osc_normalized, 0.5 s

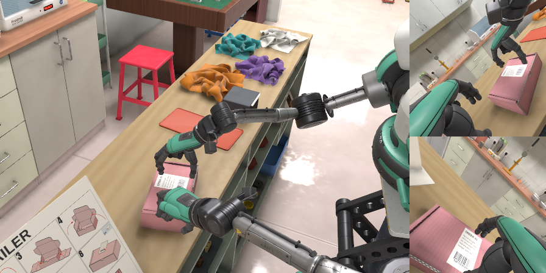R 630 49 101, 6 2 -100, 99 10 6, 72, tips 15 3 125, 24 89 125, 6 91 125, -10 41 66, -22 39 60. L 574 251 141, 29 -18 -94, -79 51 -34, 56, tips 15 -11 124, 24 -82 125, 7 -82 125, -10 -40 66, -22 -39 60. Base. Camera 388 890 873, 16 -79 -59, -97 -23 5

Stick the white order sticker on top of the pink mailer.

[-0.461, -0.280, 0.353, 0.005, -0.094, -0.002, -0.46, 0.000, 0.011, 0.000, 0.000, 0.000, 0.000, 0.000, -0.018, 0.000, 0.000, 0.000, 0.000, 0.000, 0.000, 0.000, 0.000, 0.000, 0.000, 0.000, 0.000, 0.000, -0.15, 0.000, 0.000, 0.000, 0.000, 0.000, 0.000, 0.000, 0.000, 0.000, 0.000, 0.000, 0.000, 0.000, 0.000, 0.000, 0.000, 0.000, 0.000]
